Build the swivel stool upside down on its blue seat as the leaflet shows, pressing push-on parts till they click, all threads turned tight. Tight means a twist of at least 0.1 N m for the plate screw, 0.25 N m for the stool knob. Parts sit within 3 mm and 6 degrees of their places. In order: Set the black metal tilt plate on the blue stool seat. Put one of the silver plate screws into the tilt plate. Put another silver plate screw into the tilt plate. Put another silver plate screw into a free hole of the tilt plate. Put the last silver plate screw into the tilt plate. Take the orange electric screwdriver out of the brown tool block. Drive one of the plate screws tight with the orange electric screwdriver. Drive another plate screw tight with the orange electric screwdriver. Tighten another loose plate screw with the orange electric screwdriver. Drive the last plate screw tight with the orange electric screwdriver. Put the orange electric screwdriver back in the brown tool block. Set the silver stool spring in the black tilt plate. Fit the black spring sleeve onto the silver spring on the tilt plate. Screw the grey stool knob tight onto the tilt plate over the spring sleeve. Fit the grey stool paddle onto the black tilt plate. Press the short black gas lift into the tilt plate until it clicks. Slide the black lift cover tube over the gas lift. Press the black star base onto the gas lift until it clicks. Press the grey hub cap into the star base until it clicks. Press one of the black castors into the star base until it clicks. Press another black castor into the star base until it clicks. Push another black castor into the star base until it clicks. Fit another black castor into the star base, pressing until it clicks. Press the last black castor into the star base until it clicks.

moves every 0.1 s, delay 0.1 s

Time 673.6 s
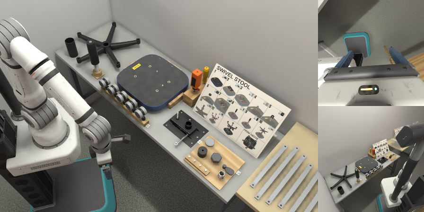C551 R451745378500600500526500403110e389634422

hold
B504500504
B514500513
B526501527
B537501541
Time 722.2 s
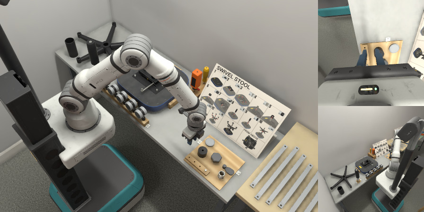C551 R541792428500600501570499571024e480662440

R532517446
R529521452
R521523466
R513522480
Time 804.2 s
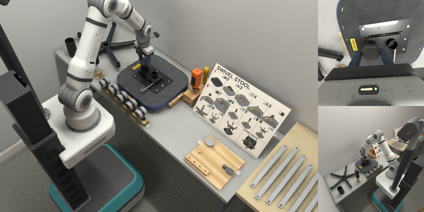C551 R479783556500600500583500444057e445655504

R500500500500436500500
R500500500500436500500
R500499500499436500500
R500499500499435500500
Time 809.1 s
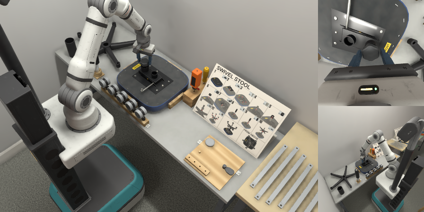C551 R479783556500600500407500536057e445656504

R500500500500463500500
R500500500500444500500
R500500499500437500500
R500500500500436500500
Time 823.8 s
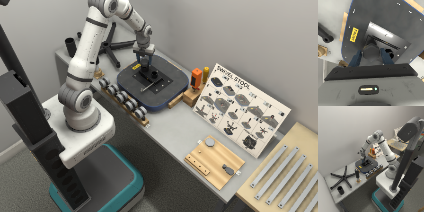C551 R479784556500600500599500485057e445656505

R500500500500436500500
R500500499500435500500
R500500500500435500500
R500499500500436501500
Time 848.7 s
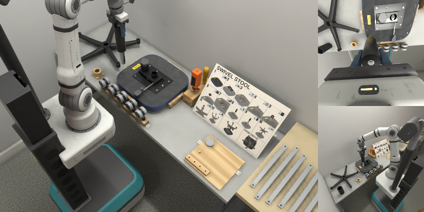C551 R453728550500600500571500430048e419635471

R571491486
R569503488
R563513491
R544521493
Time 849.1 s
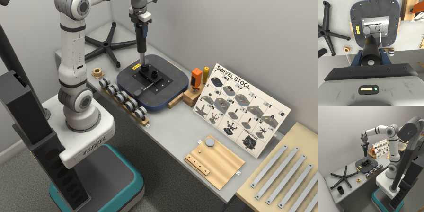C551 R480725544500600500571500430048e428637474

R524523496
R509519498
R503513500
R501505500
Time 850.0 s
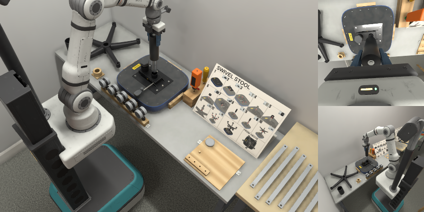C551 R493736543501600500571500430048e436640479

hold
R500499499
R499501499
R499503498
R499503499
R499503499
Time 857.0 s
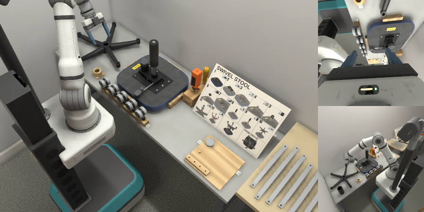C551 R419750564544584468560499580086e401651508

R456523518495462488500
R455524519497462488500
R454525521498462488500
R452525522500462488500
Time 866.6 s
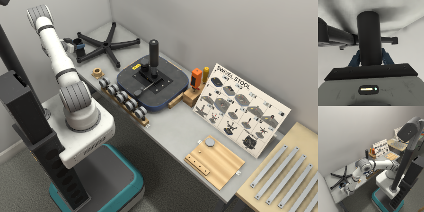C551 R375795615554542573420500559057e366692531

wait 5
R501489499
R503476498500501500500
R512460494500504500500
R522452488500506500500
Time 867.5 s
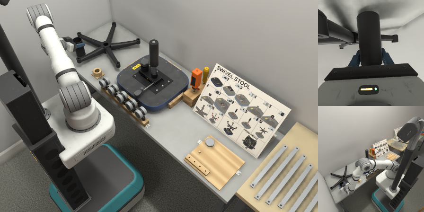C551 R376791615554542573420500560057e367688529

R534449481500508500500
R542452476500509500500
R547456473500510500500
R550458472500511500500
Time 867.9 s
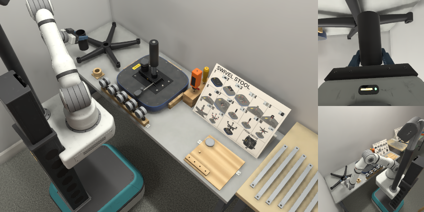C551 R388772608561542567426500567057e375671521

R552460471500512500500
R552461471500513499500
R551460470500514499500
R550458470500514499500
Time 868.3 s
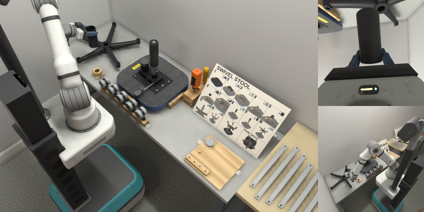C551 R408756596570542557437500578057e387657512

R549457471500514500500
R549457472500514500500
R549458471500515500500
R550459470500515499500
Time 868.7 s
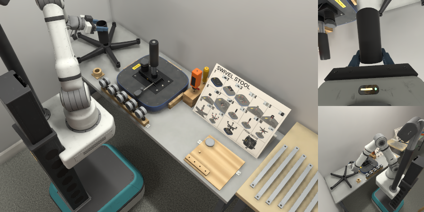C551 R428739584580542543452500588057e397646499

R551460470500514499500
R552462469500514499500
R553464468500514499500
R553466468500513500500
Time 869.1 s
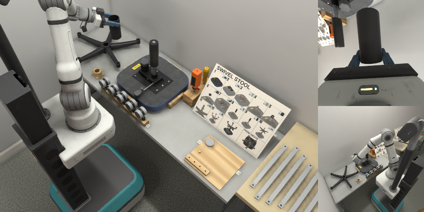C551 R449724572587542527470500596057e406639486

R554467469500512500500
R555469468500512499500
R555472467500511499500
R555476467500510499500
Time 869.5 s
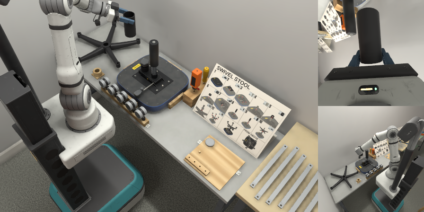C551 R470711559590542512487500599057e412636475

R554482468500509500500
R550491471500508500500
R537503479500505500500
R523512487500503499500
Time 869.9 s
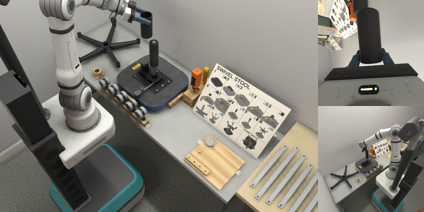C551 R492704546590543500500500600057e416634468

R510514495500502499500
R504511499
R501506499
hold
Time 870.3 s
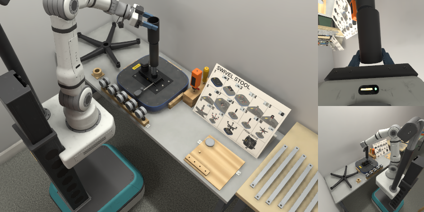C551 R498708542591542497503500600057e418635470

hold
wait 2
R500501501
R502503501501500501500
R502505501501500502500
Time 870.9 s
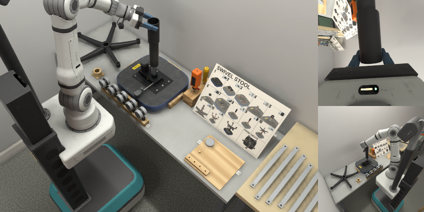C551 R498709542591542497503500600057e418635470

R502505501
R500505501
R500506500
R500507500
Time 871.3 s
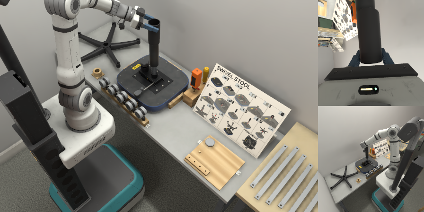C551 R499711542590543497503500600057e418635472

R500497501
R500495502
hold
hold
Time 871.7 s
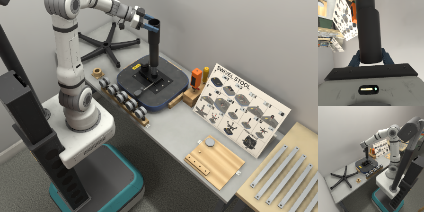C551 R499711542590543497503499600057e418635471

R500500501500500500500
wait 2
R500501500501500500500
hold
R500502500
hold
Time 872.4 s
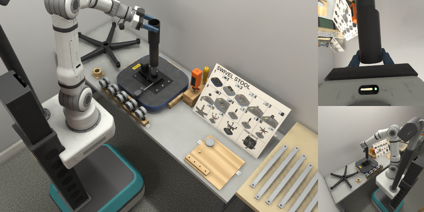C551 R499711542590543497503500600057e418635472

hold
hold
R500501501
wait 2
R500501501
R500502501
hold
R500502501
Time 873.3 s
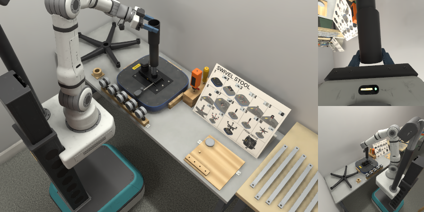C551 R498711542590543497503500600057e418635472

R500502500
hold
R501502501
hold
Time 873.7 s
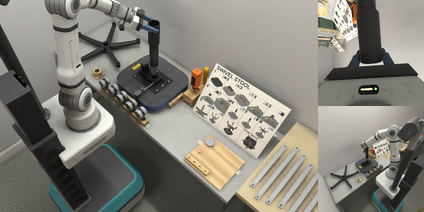C551 R498712542590543497503500600057e419635472

R500502500
hold
R500502500500500500500
hold
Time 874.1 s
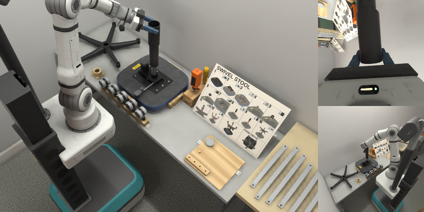C551 R499713542590543497503500600057e419635472

R500502500
hold
R500502499
R500502500501500500500
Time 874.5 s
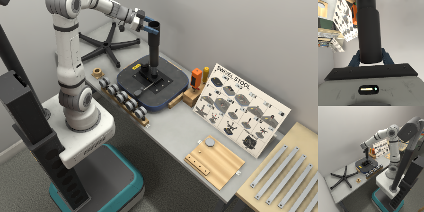C551 R499714542590543497503500600057e419636473

R500502500
R500502500501500500500
R500502500
R500502500
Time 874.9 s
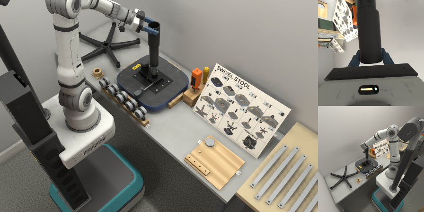C551 R499715542590543497503499600057e419636473

R500502500501500500500
hold
R500501501502500500500
R500502501
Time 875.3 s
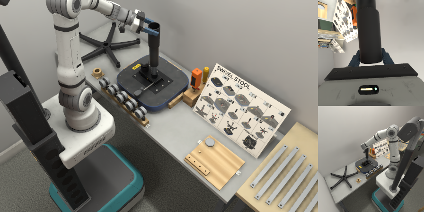C551 R499715542590543497503499600057e419636473

hold
R500502501
hold
R500502500500499499500
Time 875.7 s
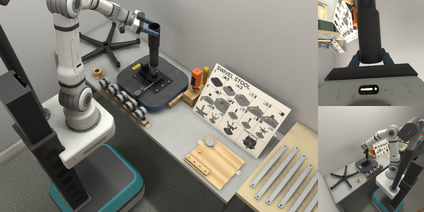C551 R499716542590543497504498600057e419636474

hold
R500502500500500500500
hold
R500502500
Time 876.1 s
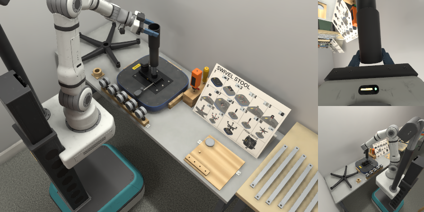C551 R499717542590543498503499600057e419636474

hold
R500502500501500500500
R500502500
R500502501
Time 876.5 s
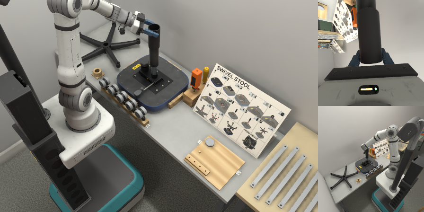C551 R499717542590543498503498600057e419636474

R500502501501500500500
R500502501
R500502500
hold
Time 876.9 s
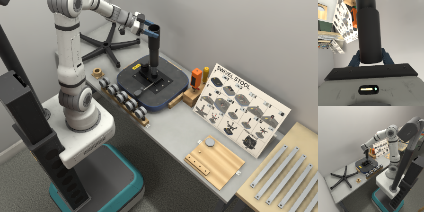C551 R499718541590543498503498600057e420636475

R500501500
R500501501
R500502501
R500502501
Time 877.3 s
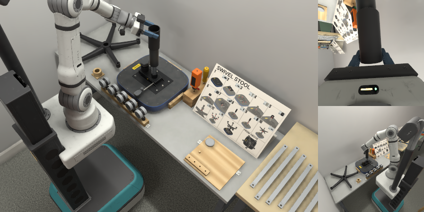C551 R499719541590543498503498600057e420636475

R500502500
R500502500
hold
R500501500
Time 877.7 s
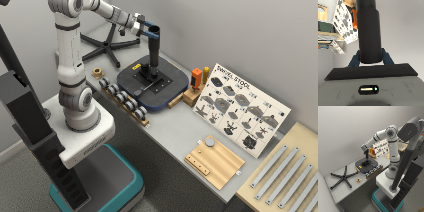C551 R499720541590543498503498600057e420636475

R500502500
R500502501501500500500
R500502501
R499502500
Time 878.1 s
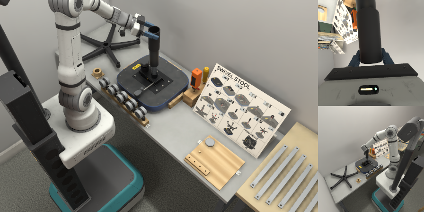C551 R499721541590543498503497600057e420637476

hold
R500501500
R500501501
R500502501
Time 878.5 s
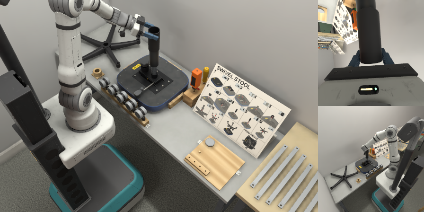C551 R499721541590543498503497600057e420637476

R500502500501499500500
R500502500
R500501500
R500501500
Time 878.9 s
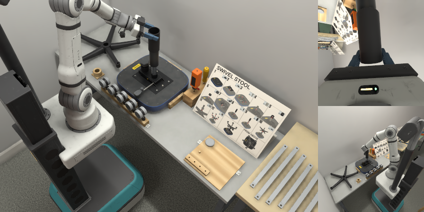C551 R499722541590543499502497600057e420637476

R500502500
R500502500
hold
R500501500
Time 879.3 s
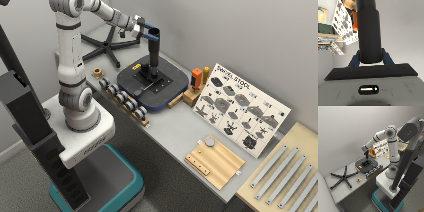C551 R499723541590543499502496600057e421637477

R500502500
R500502500501500500500
R500502501
hold
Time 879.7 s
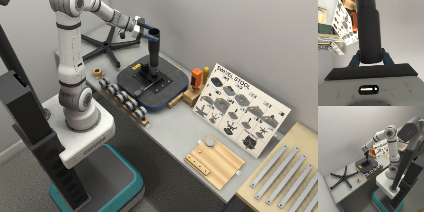C551 R499724541590543500502496600057e421637477

R500502501501500500500
R500502500
R500502500
hold
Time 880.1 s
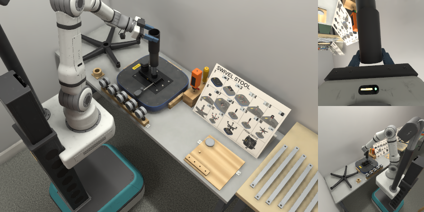C551 R499724541590543500502496600057e421637478

R500501501
R500502500
R500502500
R500502500
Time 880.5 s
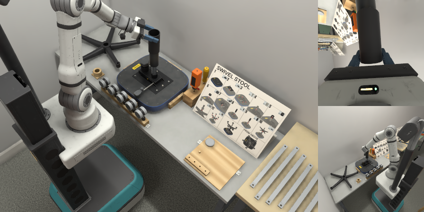C551 R499725541590543500502496600057e421637478

hold
hold
hold
R500504500
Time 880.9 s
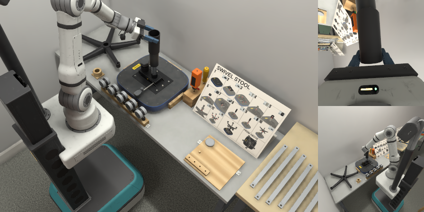C551 R499725541590543500502496600057e421637478

R500513500
R500526500
R500539500
R500547500
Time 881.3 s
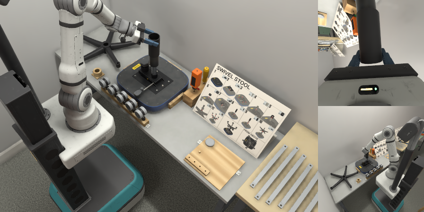C551 R499732541590543500502496600057e422638482

R501552500
R501553499
R500553499
R500551500
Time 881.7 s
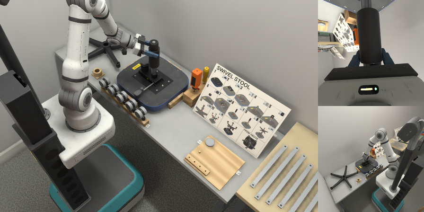C551 R498752542591542500502497600057e428646497

R499547501501501501500
R499539502500500500500
R498528502
R498519502
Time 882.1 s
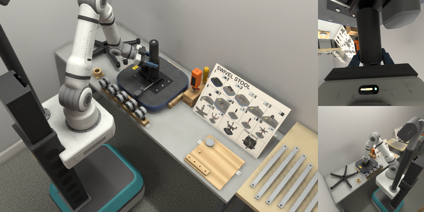C551 R498770542591542500502496600057e433657512

R499512502
R499507501
hold
hold
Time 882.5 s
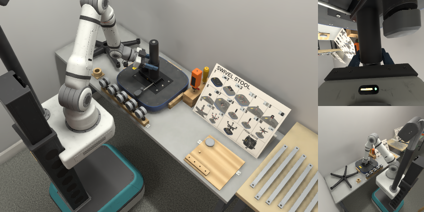C551 R498773543591542500502496600057e435661516

R499505501
R499504502500500501523
hold
hold
R500499499
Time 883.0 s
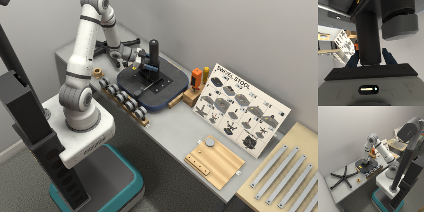C551 R498774543591542500502497600072e434661517

hold
hold
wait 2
R493496500
R485492500
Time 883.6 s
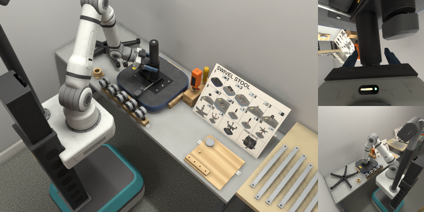C551 R498774543591542500502496600080e435661516

R474487500
R466484502500502500500
R458486509500509504500
R453492519501518508518
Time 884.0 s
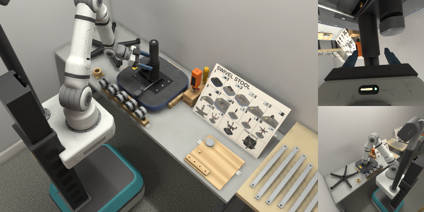C551 R489769543591542499503496600080e427657514

R452500530503526512500
R453508538504532515500
R455512542507536517500
R458514543509538517500
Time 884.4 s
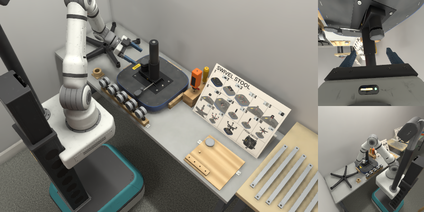C551 R467769555575558469541496591098e417662521

R460514543511539516500
R462514544513539515500
R462514545516540512500
R463513545518540510500
